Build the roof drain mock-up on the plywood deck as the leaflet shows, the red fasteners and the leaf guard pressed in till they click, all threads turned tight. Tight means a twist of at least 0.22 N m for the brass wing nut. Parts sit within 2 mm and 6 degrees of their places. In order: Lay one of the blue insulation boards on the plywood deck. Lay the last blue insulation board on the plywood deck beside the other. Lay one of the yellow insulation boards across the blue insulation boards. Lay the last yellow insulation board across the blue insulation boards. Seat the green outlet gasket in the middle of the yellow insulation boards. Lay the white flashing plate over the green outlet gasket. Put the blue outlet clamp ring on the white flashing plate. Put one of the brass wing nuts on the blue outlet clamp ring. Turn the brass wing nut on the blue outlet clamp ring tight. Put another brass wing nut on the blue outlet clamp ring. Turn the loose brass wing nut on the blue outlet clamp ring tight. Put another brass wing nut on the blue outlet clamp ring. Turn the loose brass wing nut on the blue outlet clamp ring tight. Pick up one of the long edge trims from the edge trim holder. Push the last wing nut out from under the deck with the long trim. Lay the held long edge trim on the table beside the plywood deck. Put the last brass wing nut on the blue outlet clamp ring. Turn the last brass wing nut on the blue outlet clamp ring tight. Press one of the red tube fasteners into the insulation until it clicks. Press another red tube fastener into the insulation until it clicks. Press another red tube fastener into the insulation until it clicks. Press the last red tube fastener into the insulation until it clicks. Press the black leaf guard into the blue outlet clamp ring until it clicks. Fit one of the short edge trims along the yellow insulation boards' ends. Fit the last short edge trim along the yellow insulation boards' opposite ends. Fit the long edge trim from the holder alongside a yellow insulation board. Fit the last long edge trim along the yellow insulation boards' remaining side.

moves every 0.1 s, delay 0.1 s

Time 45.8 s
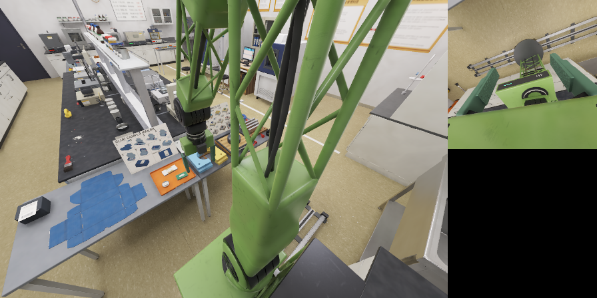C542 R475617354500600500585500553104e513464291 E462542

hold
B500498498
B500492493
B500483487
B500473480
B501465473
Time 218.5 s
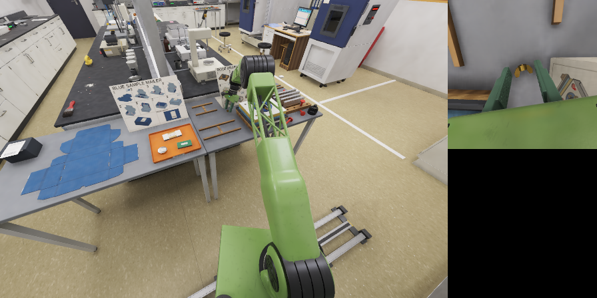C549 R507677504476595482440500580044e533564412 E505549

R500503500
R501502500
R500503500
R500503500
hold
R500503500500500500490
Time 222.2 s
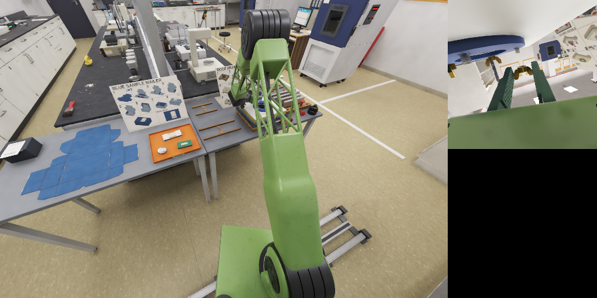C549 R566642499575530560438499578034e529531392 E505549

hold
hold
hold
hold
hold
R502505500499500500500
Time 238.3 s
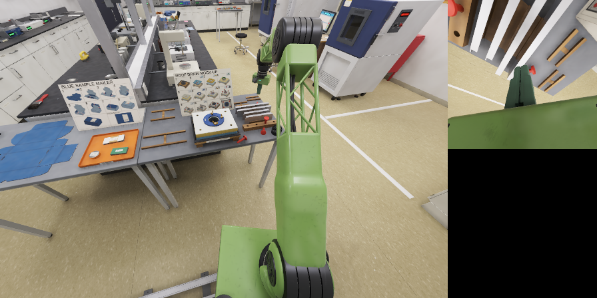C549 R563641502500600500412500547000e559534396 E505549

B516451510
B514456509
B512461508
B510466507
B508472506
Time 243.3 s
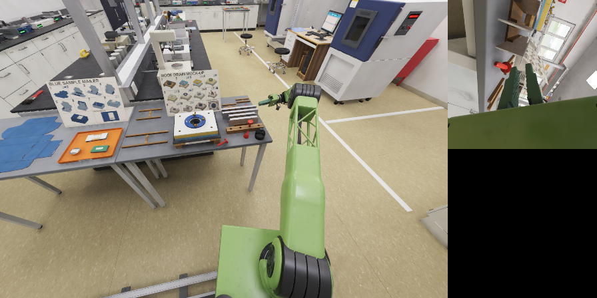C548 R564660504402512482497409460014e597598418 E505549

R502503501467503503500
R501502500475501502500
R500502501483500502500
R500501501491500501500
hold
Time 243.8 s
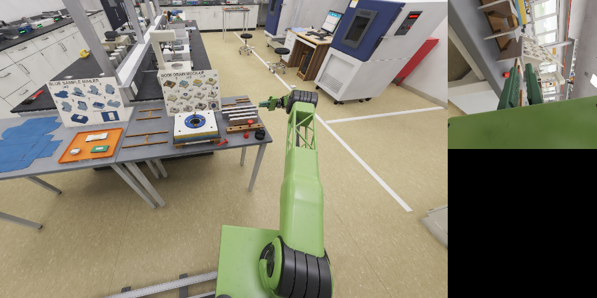C549 R565661504402500482500400500014e598605419 E505549

hold
hold
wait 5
R499500499
hold
hold
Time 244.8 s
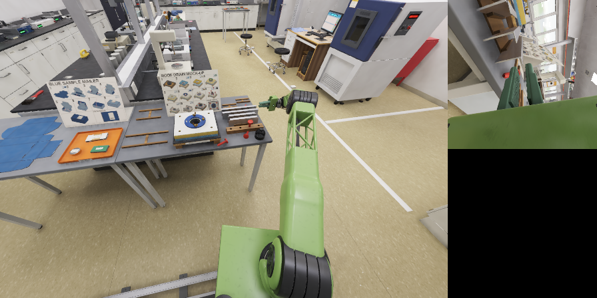C548 R564661504402500482500400500014e598605419 E505549

hold
R493500498
R486500497499500500500
R484500497
R487500497
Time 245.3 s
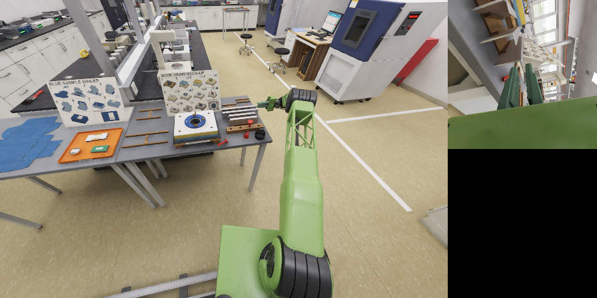C549 R560661503402500482500400501014e595602419 E505549

R489500497
R489499498
R489500498
R490500498
R494500499
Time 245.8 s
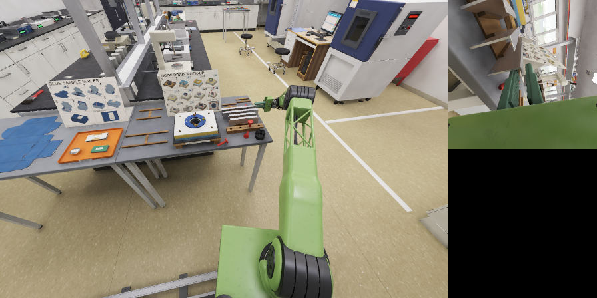C548 R554661502402500482500400501014e592598419 E505549

hold
R500500500
R500500500500500500486
hold
hold
hold
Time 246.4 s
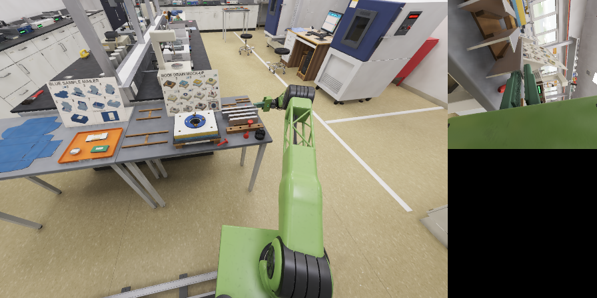C548 R553661502402500482500400501002e592598419 E505549

hold
hold
R500490500
R500478500
R500468500
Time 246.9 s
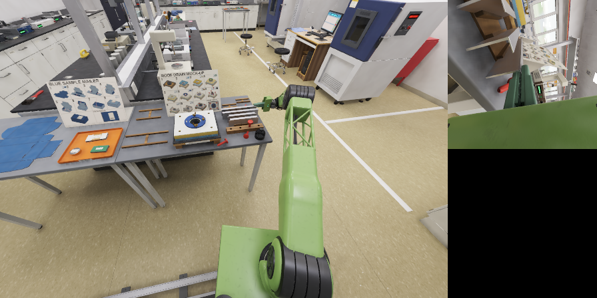C549 R553658502402500482499400501001e591595418 E505549

R500464500
R500455500
R500448500
R500450500
R500457500
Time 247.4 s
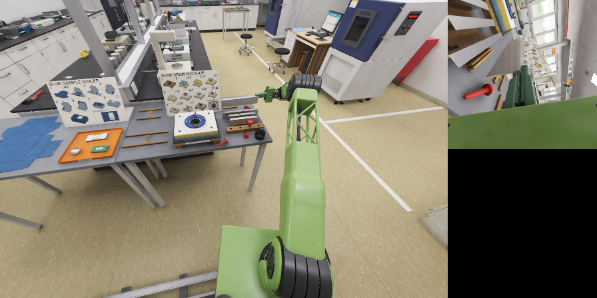C548 R553635502402501482499400501001e590579414 E505549

R500467500
R500477500
R500489500
hold
hold
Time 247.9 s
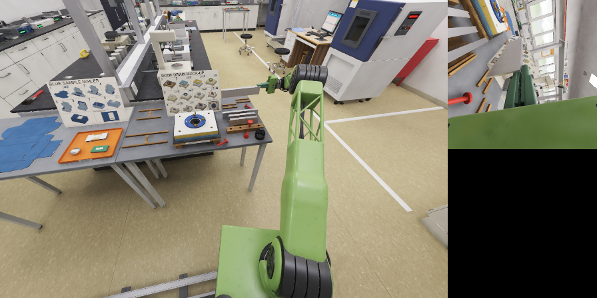C548 R553622502402501482499400501001e590573412 E505549

R500499500499500501500
hold
R500500500500500501500
hold
hold
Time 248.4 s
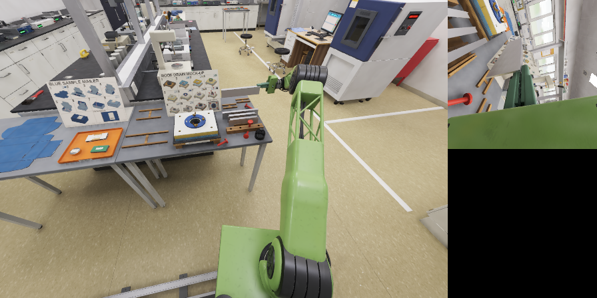C549 R553622502402500482500400501001e590573412 E505549

B499503499
B497508496
B496513493
B495519490
B493524488
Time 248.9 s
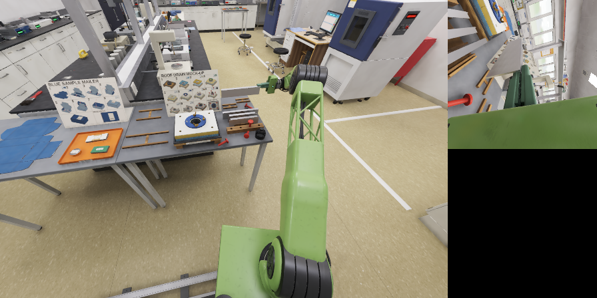C548 R553622502402500482500400501001e589573411 E505549

B491529485
R500499500 B490534483
B488538480
B485542478
B483547475
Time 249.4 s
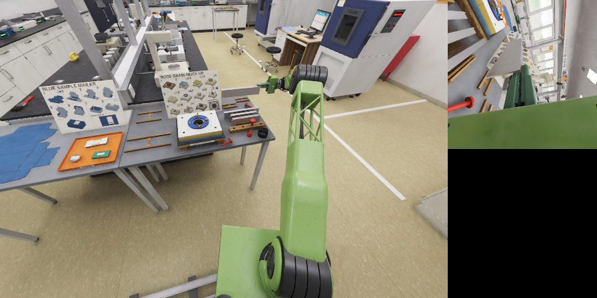C549 R553622502402500482500400501001e589573411 E505549

B481551473
B479554472
B476557471
B473559469
B471561467
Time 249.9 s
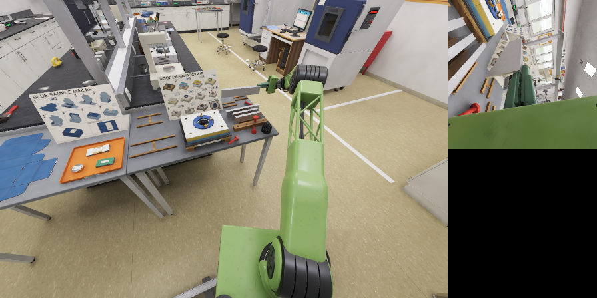C549 R553622502402500482500400501001e588573410 E505549

B469562466
B466563466
B464563466
B462563465
B460562465
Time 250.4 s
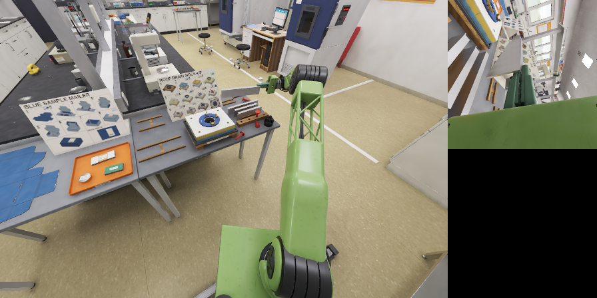C549 R553622502402500482500400501001e589573409 E505549

B458560465
B457558465
B457557466
B457554467
B456551468
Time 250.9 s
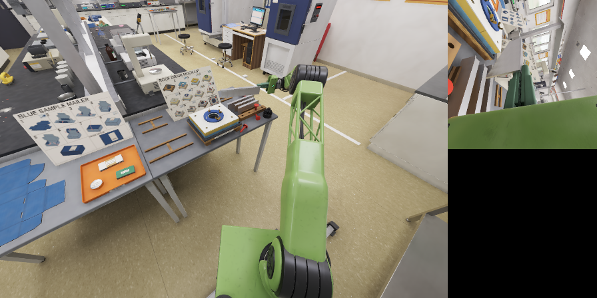C549 R553622502402500482500400501001e589573409 E505549

B457548469
B459544470
B460540472
B462537474
B464534476
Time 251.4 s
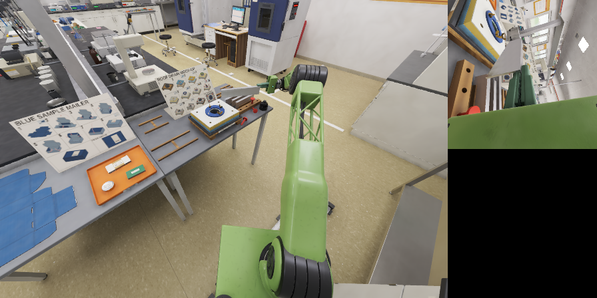C548 R553622502402500482500400501001e589573410 E505549

B467529478
B470525480
B474522483
B478519486
B482515489
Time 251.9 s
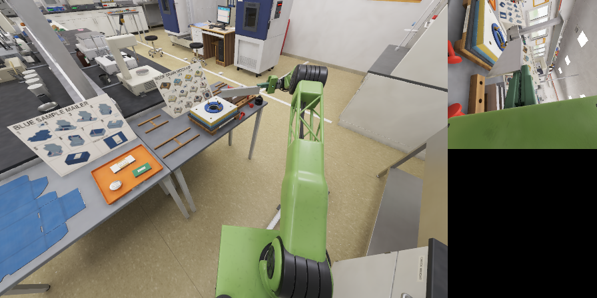C548 R553622502402500482500400501001e590573411 E505549

B485511491
B490507493
B495504496
hold
hold
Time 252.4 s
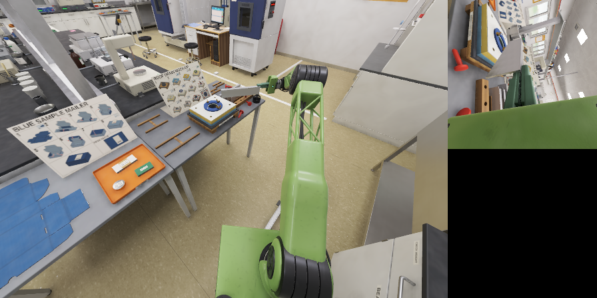C549 R553622502402500482500400501001e590573412 E505549

hold
hold
R500487500502501500500
R500472501504502500500
R500454500507503499500
R500445502509505499500
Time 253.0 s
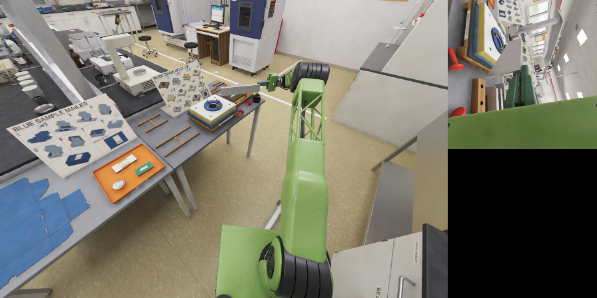C548 R553614502401502484499400497001e589565409 E505549

R500436501511505499500
R500435501511505499500
R499435502510505499500
R499435500511505499500
R500440490512505499500
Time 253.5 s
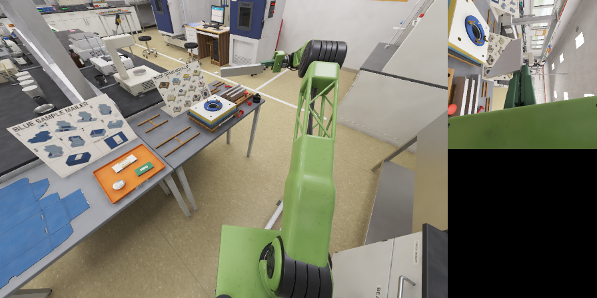C548 R553580503400508495494403478001e587544397 E505549

R502447477513506499500
R503465463512506498500
R503484455510505498500
R503495449509504498500
R504498442510503498500
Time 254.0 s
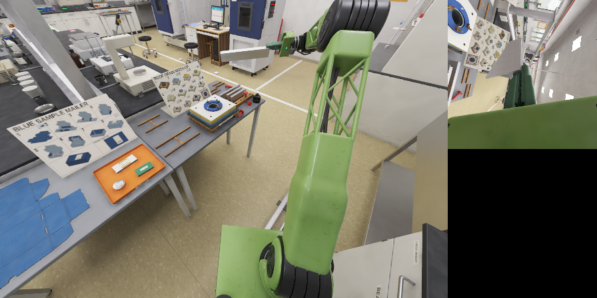C549 R554561486401511508487410458001e586514374 E505549

R504499436511504497500
R504500436511504497500
R501500435511503497500
R497501437511503497500
R491500437511504498500
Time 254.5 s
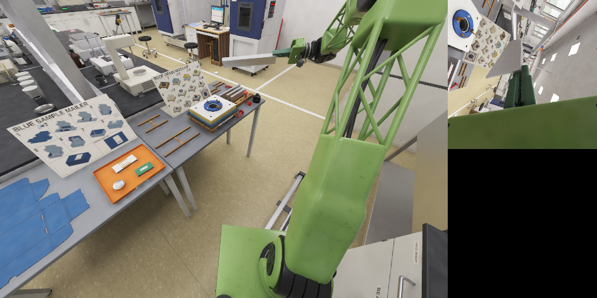C549 R555561452403513519478422442001e583490345 E505549

R483499439511504498500
R477500441510504497500
R474500441510504497500
R474506445512504497500
R476519451513504497500
